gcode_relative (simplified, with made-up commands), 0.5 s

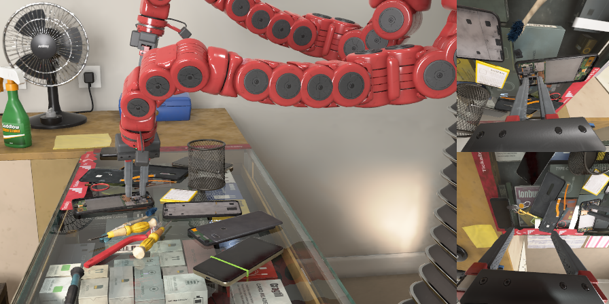R 732 -215 978, 21 -2 -98, 9 100 0, 80. L 743 18 805, 9 -39 -92, 98 20 0, 17. Camera 692 1067 1183, -13 -95 -27, -99 13 0

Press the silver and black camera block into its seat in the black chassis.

T1 G91 G1 X-0.1 Y-0.1 Z0.0
T2 G91 G1 X-0.2 Y-0.7 Z-2.7 A0.0 B0.5 C0.0 S32.0
